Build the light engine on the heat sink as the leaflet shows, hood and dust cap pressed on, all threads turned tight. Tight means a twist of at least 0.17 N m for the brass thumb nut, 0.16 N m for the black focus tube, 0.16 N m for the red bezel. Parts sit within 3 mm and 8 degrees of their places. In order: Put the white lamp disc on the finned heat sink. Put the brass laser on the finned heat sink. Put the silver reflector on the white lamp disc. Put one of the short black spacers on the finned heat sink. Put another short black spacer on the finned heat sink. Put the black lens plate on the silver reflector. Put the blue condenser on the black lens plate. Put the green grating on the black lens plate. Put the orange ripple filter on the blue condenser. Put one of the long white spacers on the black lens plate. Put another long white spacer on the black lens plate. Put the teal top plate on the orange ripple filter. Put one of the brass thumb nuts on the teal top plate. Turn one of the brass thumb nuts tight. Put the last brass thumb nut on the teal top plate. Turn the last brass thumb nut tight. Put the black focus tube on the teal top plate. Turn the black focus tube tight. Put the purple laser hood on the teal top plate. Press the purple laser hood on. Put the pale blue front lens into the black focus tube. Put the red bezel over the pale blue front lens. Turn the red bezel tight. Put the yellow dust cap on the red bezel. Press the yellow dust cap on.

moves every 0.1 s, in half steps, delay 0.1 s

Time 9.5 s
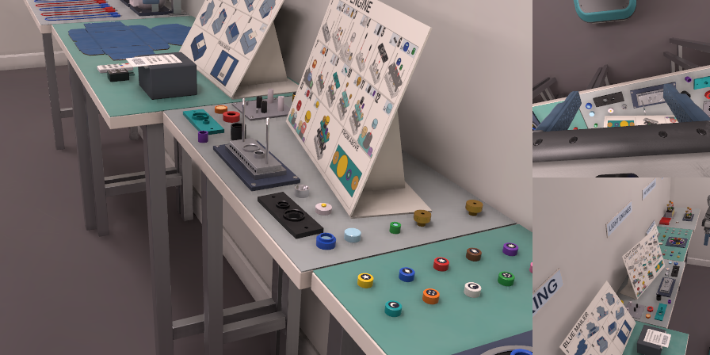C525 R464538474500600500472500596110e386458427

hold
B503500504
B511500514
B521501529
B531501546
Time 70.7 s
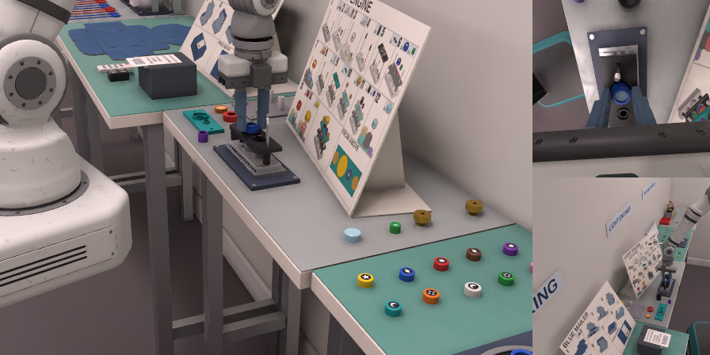C525 R499604521499600500592501540027e458470483

R500500500
hold
hold
hold
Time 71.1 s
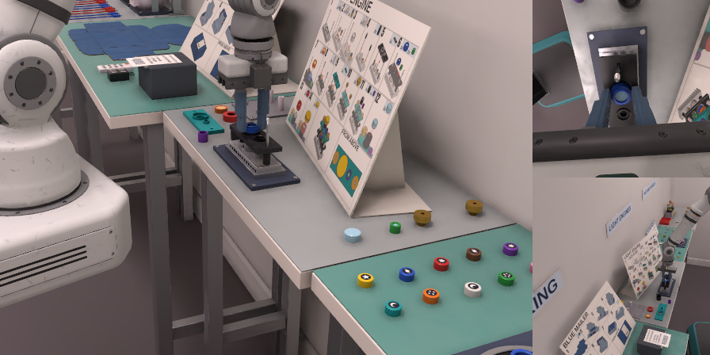C525 R499604521499600500592501540027e458470483

hold
hold
R500500500500500500510
R500500500500500500509
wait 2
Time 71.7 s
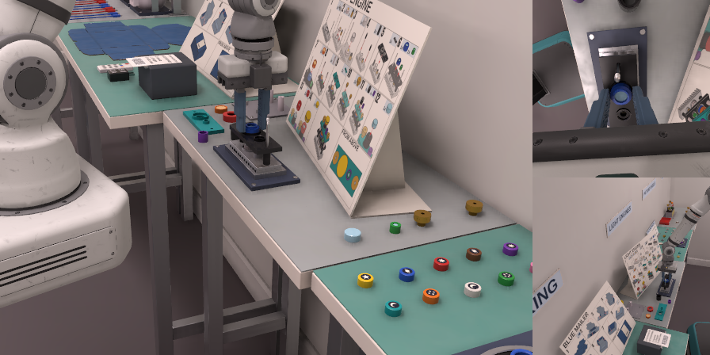C525 R499604521499600500592501540036e458470483

hold
hold
R503484493
R507472481500498500500
R516472453503494501500
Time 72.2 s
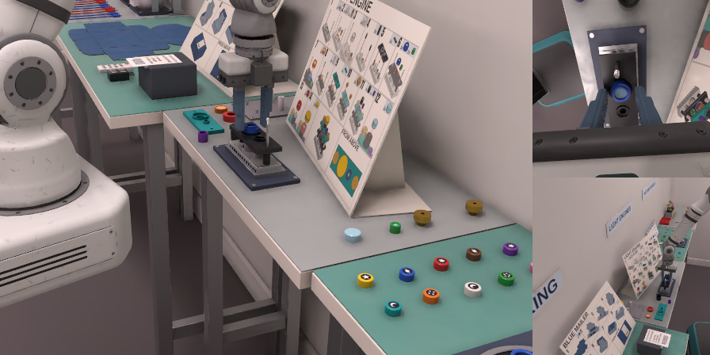C525 R500601520499600500591501541036e456469480

R529482428503490501491
R540490413504488502500
R546496407505486504500
R552502405504484502500
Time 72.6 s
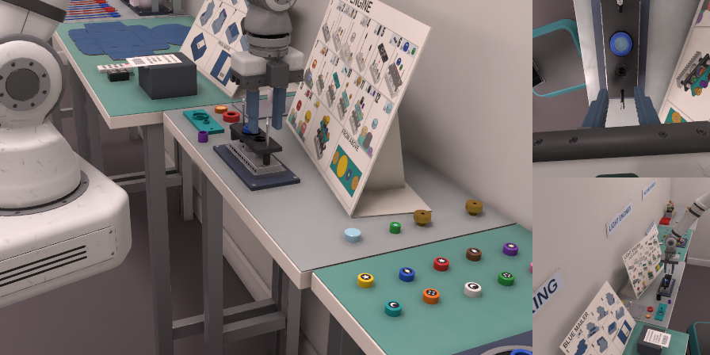C525 R508598502497600504587501548027e458467470

R553504407504484502500
R555504410504486502500
R557504409505486504500
R557506409505484504500
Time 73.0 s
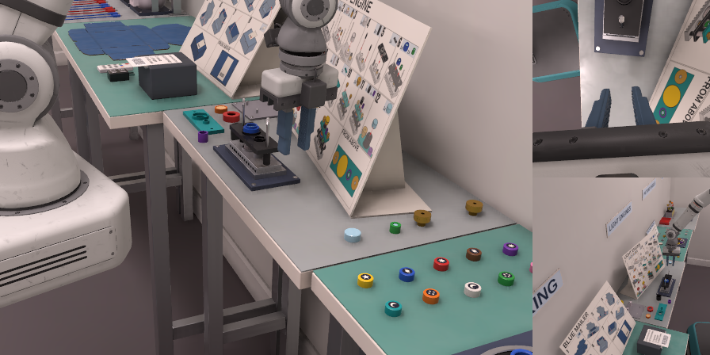C525 R519599481494600508581500558027e465468462

R560506409504484502500
R562508413502484503500
R565508418502484503500
R571514433501484502500
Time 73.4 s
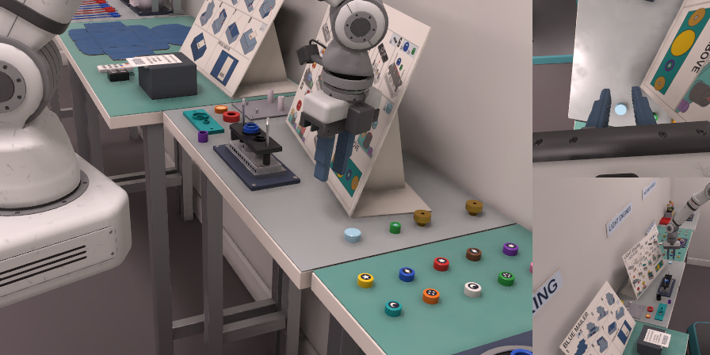C525 R533600462491599510574500568027e475473453

R574518453500484500500
R576526485496482498500
R574534510493480493500
R556540525493482490500
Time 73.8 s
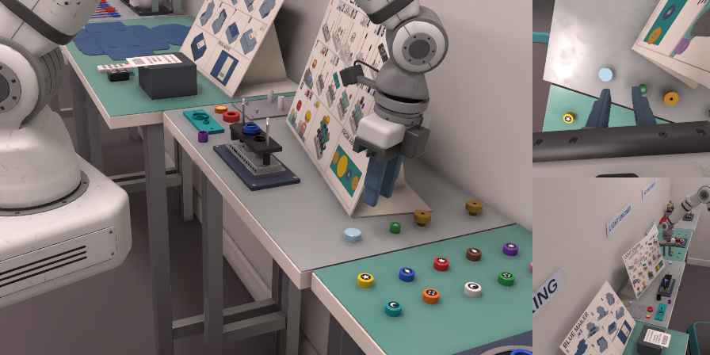C525 R549606457491599507564500577027e488482452

R538540525494488492500
R520528515497494495500
R506516506
hold
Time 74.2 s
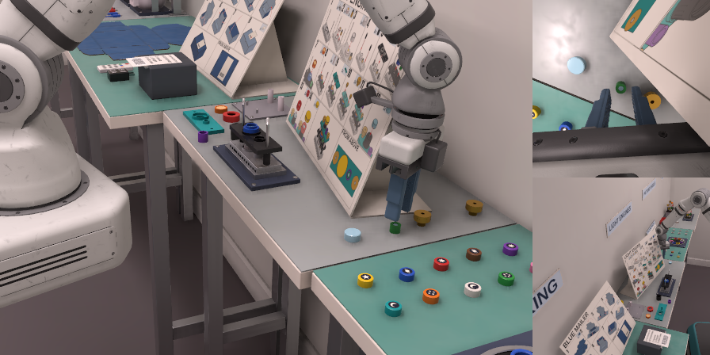C525 R554613460494600504559500581027e493486455

hold
hold
R497512499
R497522499
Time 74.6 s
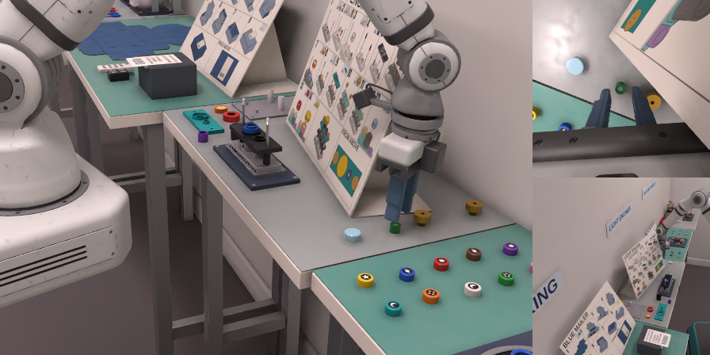C525 R554614460494600504559500581027e493487455

R500524500
R500520500
hold
hold
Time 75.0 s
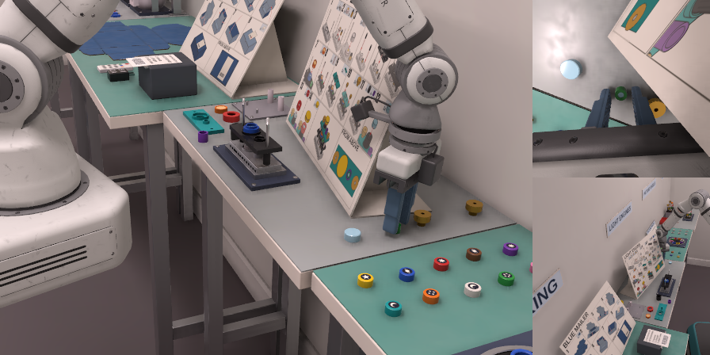C525 R554618460494600504559500580027e495489455

R500500500
R500500500500500500485
hold
hold
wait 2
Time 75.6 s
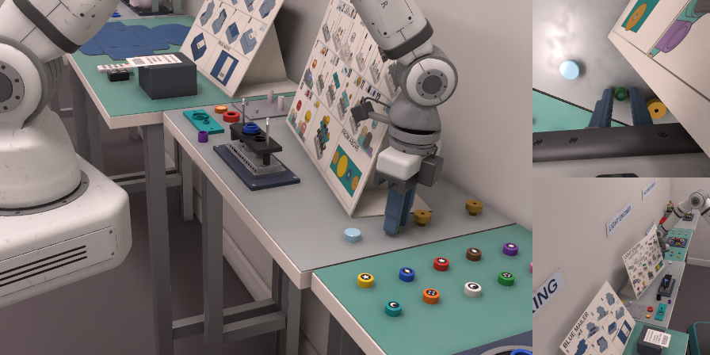C525 R554618460494600504559500580015e495489455

hold
hold
R499500498500500500497
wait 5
R493482497501502502500
R483464490502506503500
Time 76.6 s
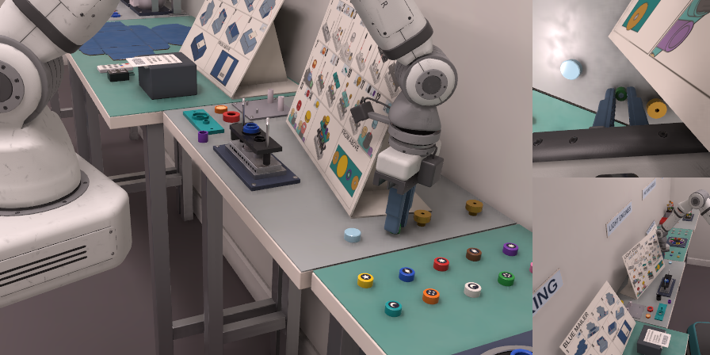C525 R553618460494600504559500580015e494488455

R461450478506514506500
R441448473508522509500
R431452486507522510500
R429460509504520507500
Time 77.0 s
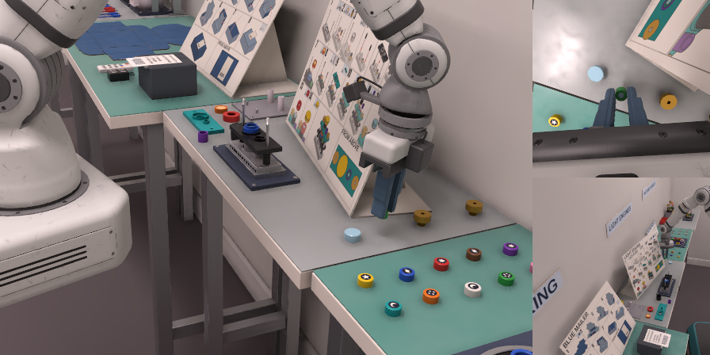C525 R544607456490599510569500573015e484479450

R433468543502520503500
R438472569500518500500
R447478586497516499500
R457482594496516498500
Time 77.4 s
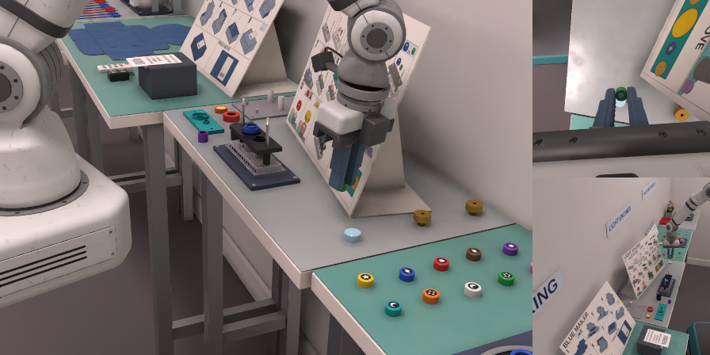C525 R530600467491599512578500562015e472471456

R466486600498514497500
R467486602499512498500
R468488603497512499500
R470488602497514499500
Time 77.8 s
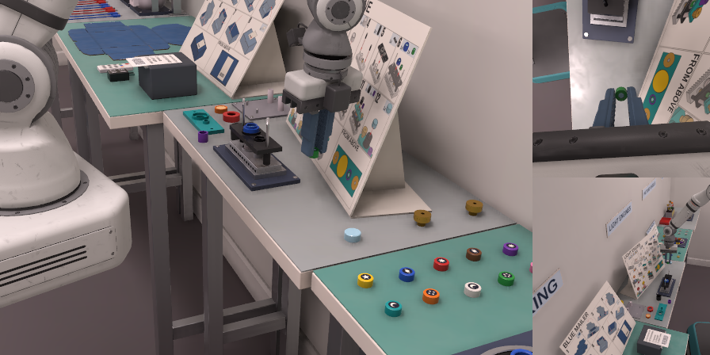C525 R522597489493599510584500554015e466469465

R463490599499514498500
R458494591499512498500
R449500568497512499500
R445508544497510499500
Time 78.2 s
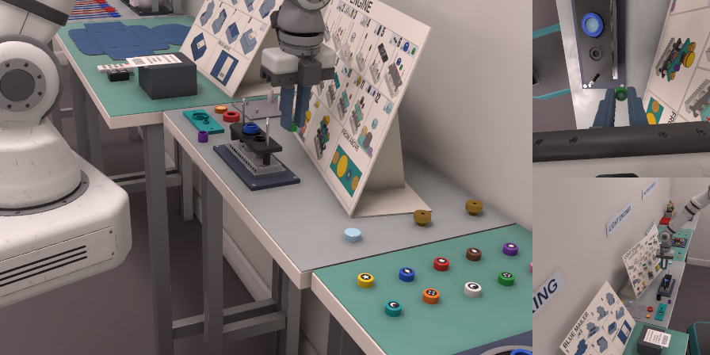C525 R514595509496600508589501545015e460468473

R446518517499506498500
R453526502499504498500
R473522496
R492512498500502500500
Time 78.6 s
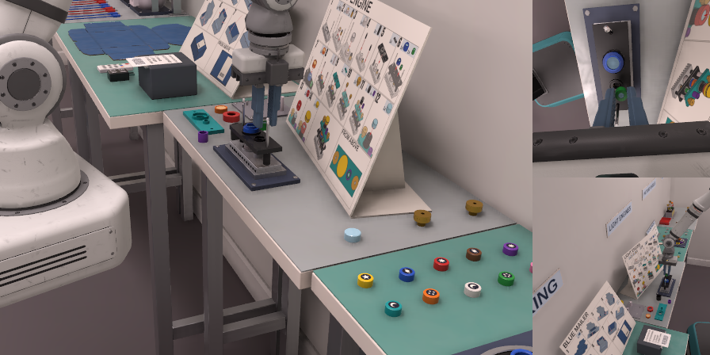C525 R503600513497600506591500541015e458468475

hold
R500502500
hold
hold
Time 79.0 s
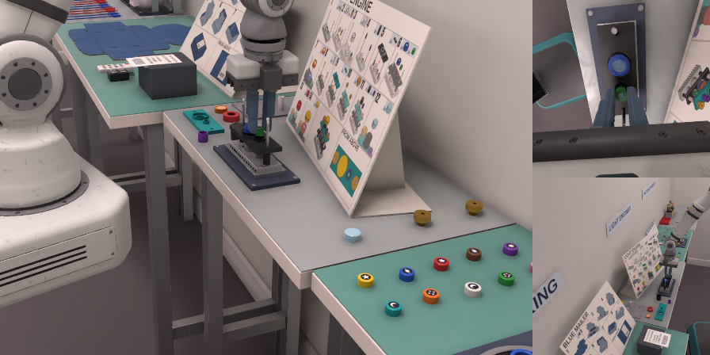C525 R503601513497600506592500540015e458468476

hold
R500502500
R500508500
R500510500
R500510500
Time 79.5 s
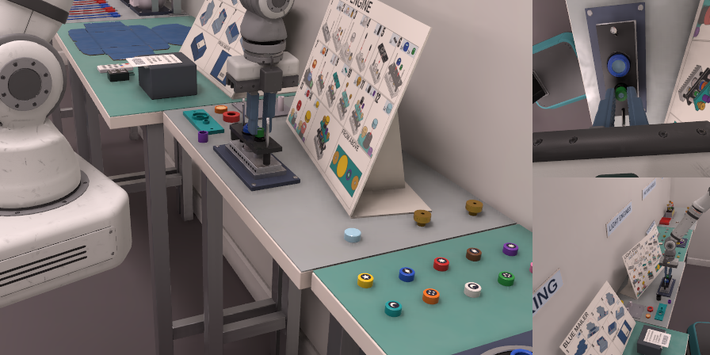C525 R503602513497600506592500540015e459469476

R500508500
R500508500
R500500500
hold
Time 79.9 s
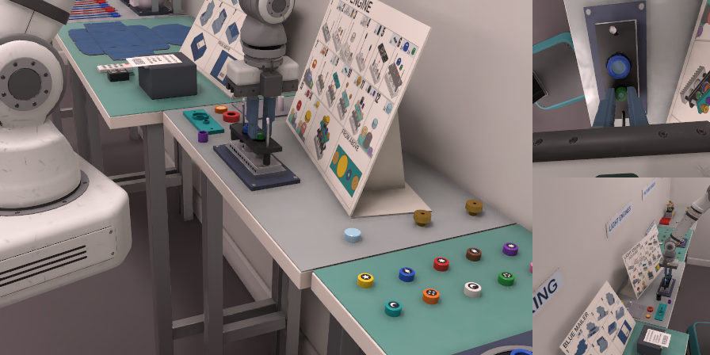C525 R503603513497600506592500540015e460469477

hold
hold
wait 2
R500500500500500500509
hold
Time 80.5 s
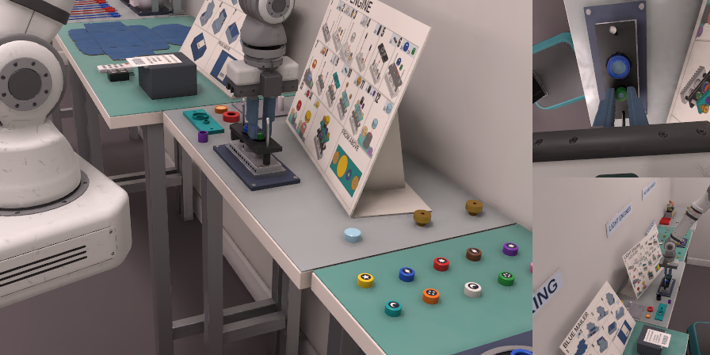C525 R503603513497600506592500540019e460469477

hold
hold
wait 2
R497484507
R491470516
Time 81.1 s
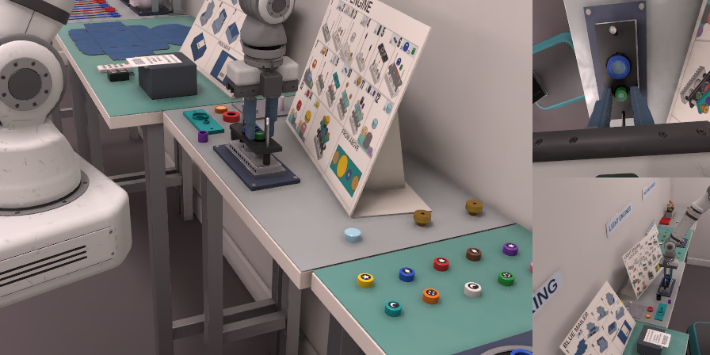C525 R503602513497600506592500540024e459469477

R478470539499498498500
R468476563497498499515
R463488581497498499500
R463500588500496500500
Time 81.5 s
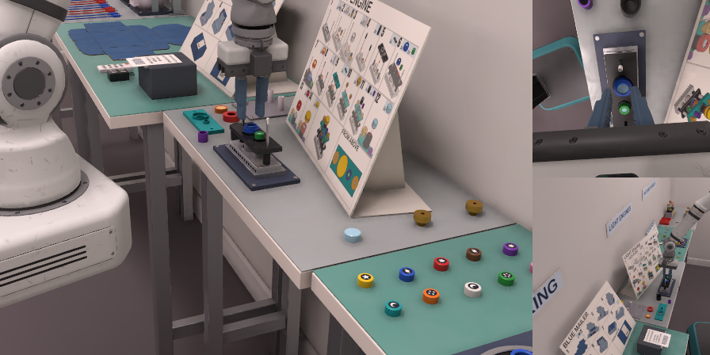C525 R497597526498600504591500541031e454468480

R466508593500496500500
R472512594497496499500
R474516594499494498500
R477516595500494500500
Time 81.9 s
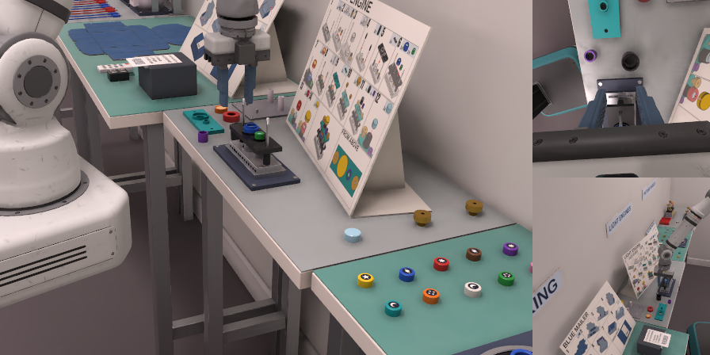C525 R490600546498600503590500545039e453473492

R477516595500494500500
R480518595499494498500
R480520595499494498500
R480520595499496498500
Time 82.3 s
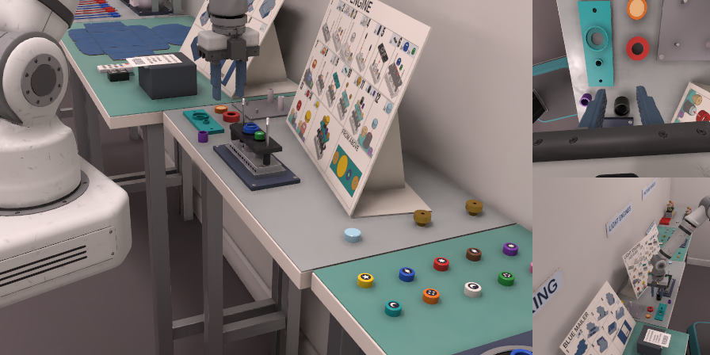C525 R486604567499600501587500548039e453481506

R480524593499496498500
R482528587499494498500
R485532568
R490532546500498500500
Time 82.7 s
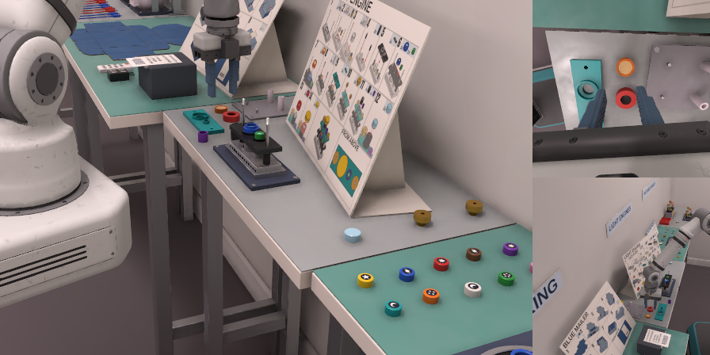C525 R482610585500600500586500551039e452492519

R496522522
R500512507
hold
R501500497
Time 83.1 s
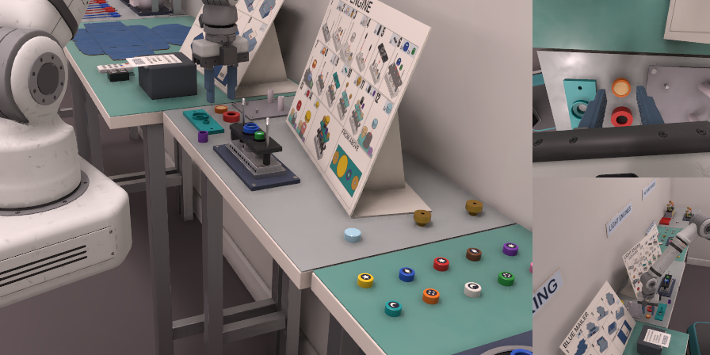C525 R482613588500600500586500552039e453495522

R499500498
hold
R500502500
R500512500
R500522500
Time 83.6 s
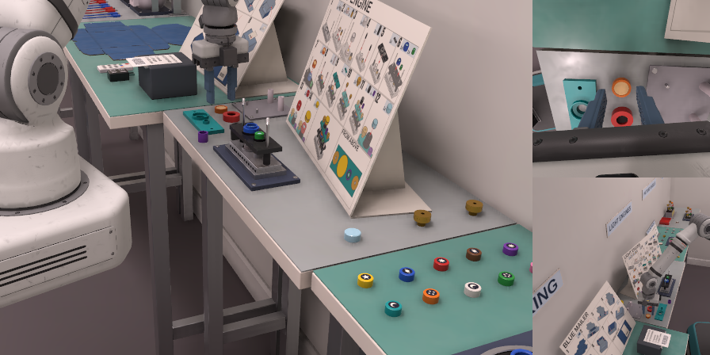C525 R482614588500600500586500552039e453496522

R500524500
R500520500
R500512500
hold
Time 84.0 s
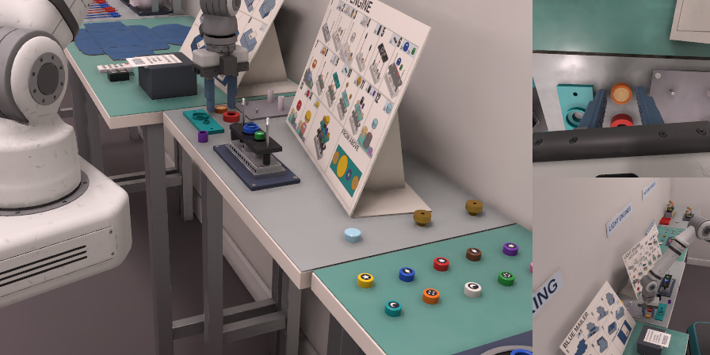C525 R482619588500600500586500552039e454498524

hold
R500498500500500500482
hold
hold
hold
